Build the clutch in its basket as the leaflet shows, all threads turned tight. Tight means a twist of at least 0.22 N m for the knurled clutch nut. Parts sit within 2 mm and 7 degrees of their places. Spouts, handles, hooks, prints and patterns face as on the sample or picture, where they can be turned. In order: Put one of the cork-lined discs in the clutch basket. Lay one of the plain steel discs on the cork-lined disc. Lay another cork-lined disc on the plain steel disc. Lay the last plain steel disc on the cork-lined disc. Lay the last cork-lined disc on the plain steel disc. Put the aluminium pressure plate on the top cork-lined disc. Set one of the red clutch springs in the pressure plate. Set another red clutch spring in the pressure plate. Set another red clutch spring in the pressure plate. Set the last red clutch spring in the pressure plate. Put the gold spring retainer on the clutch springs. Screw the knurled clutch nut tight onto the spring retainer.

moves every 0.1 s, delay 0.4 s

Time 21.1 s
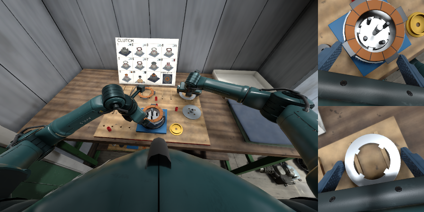C549 R550618382515583554596500473110e594561300 L485606323532591528566500425108e403585281 E500549

hold
hold
hold
hold
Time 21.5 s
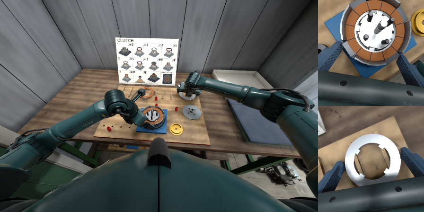C549 R550618382515583554596500473110e594561300 L485612323532591528566500425108e402586279 E500549

R500500500500500500487 L500501500500500501510
hold
hold
hold
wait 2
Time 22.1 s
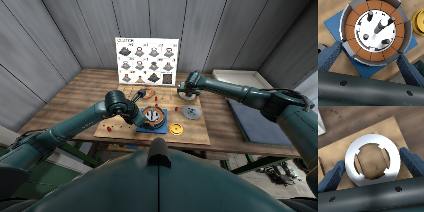C549 R550618382515583554596500473107e594561300 L485612323531591528566501425110e402586279 E500549

R500496500e501495501 L500495500
R499488500e502491502 L500486500
R493480494 L499473503
R482476483500499500500 L497460508500499500500
R473474475500497500500 L495458519
R467475471500496500500 L492465533
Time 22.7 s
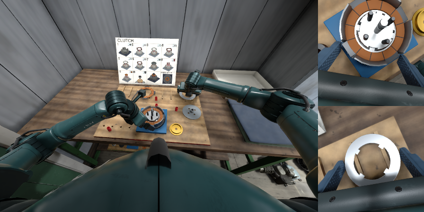C549 R550618382515583554596500473106e594560300 L485612323531591528566501425110e403586279 E500549

R465477469500496500500 L489480545500499500500
R464476468500496500500 L487496551
R463477467499495500500 L486508553500499500500
R463479467499495500500 L487515553
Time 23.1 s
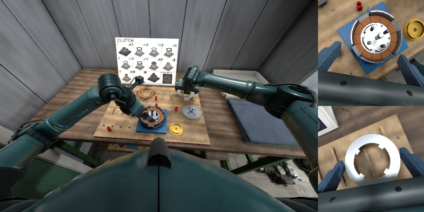C549 R543608375514583554597500475106e595556301 L484597327531591529567501426110e404580286 E500549

R463482466500496500500 L487520552501499500500
R462486465500496500500 L487523550
R461491465500496500500 L488527545501499500500
R460495464500496500500e468497510 L490531538
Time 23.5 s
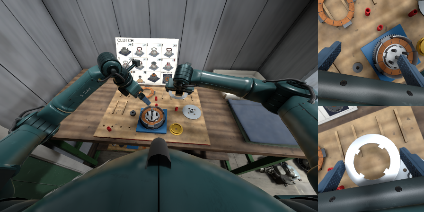C549 R527598362510583555598500481106e591554304 L478593348531591528568500426110e407575292 E500549

R462498466500496500500 L493529528
R466500468e468495507 L496522517
R473502475499499500500e473491506 L498514508e507506500
R482501483e479490504 L499507503
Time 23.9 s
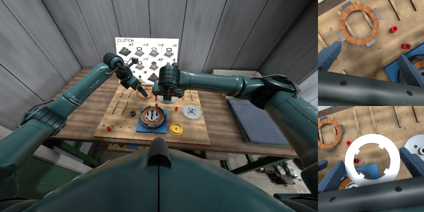C549 R511592347507583556599500487106e582553308 L473602368531591528568499427110e412573296 E500549

R490501491e490491503
R496500496
hold
hold
